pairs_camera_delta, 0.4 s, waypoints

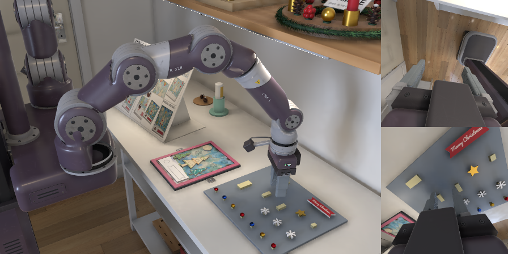R 242 165 1063, 2 87 50, 9 49 -87, 39. L -503 -109 1453, 3 88 48, 49 40 -77, 94. Base. Camera 1495, -3 -88 -48

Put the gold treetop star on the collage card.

R: position x=+49 y=+36 z=-61 rotation rx=-0.5 ry=-5.5 rz=-3.7 | L: position x=+0 y=+0 z=+0 | base forward=+0 left=+0 turn_left=+0.0
